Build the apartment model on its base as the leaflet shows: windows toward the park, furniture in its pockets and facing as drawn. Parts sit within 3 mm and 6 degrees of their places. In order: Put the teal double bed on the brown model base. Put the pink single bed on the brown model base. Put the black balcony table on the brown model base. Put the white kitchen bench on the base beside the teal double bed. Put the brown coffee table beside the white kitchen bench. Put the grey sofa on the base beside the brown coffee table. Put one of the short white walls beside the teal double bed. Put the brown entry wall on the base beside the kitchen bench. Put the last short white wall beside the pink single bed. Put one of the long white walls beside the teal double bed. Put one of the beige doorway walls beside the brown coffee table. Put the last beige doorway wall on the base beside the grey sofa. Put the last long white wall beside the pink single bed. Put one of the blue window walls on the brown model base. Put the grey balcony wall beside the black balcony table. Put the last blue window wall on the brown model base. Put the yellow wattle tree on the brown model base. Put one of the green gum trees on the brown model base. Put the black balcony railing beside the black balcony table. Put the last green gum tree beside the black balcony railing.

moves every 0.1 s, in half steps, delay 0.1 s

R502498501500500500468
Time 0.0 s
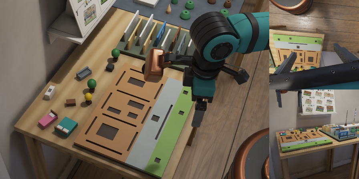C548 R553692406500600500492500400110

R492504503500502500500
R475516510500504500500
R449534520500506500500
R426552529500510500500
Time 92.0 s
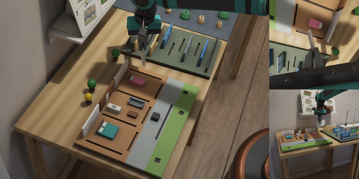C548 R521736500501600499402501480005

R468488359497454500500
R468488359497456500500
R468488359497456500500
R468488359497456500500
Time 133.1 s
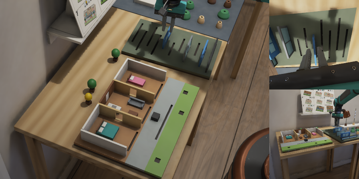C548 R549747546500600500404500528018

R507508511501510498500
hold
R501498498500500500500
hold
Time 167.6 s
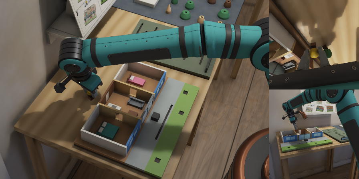C548 R480752465517596522421500561025

hold
hold
R511478496
R522456490
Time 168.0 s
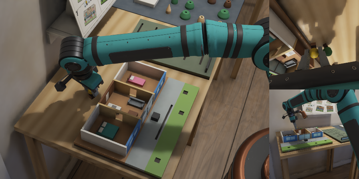C548 R481751465517596522421500561025

R540428484
R555414481500498500500
R581422482500494500500
R602442482500490500500
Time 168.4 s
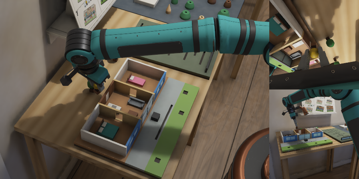C548 R489739463516596522420500560025

R622470483500484500500
R632492484498482499500
R635506486498480499500
R637512488498480499500
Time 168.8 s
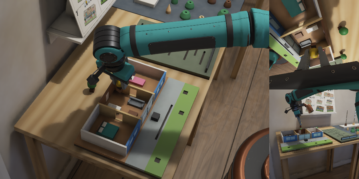C548 R510736460514596523414500552025

R637512488500480500500
R638512486500480500500
R636512485500480500500
R635514486500480500500
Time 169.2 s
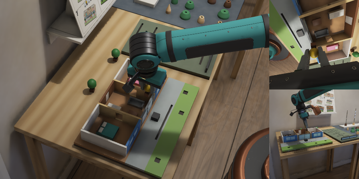C548 R533738458511596525409500541025

R632518487501480498500
R625526489501482498500
R597544491500486497500
R565562495498490499500
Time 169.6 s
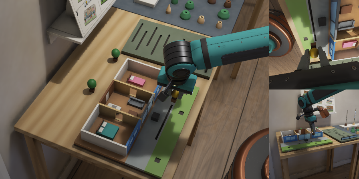C548 R554743456508596527405500531025

R531564498
R514554499
R506532500
hold
